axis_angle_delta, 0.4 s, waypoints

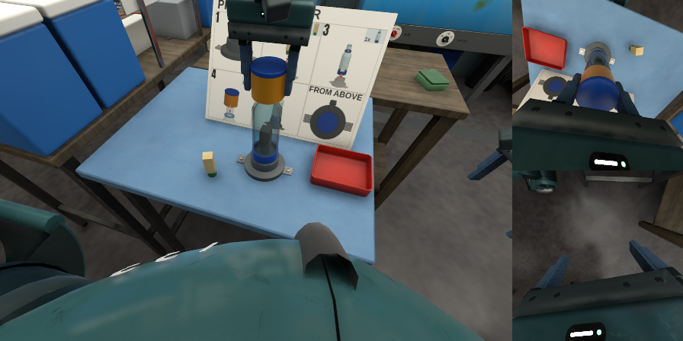R 401 -359 829, 1 0 -100, 98 18 1, 110. L 441 80 976, 0 0 -100, 0 100 0, 58. Base. Head 14 51. Camera 103 18 1169, 61 15 -78, 24 -97 0

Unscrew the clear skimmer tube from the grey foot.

right position: 0.4 5.2 2.9; rotation: 0.00 0.00 -1.00 21.4; gripper: 5.7
left position: 0.1 0.3 5.8; rotation: -0.90 -0.27 -0.34 0.1; gripper: 4.7
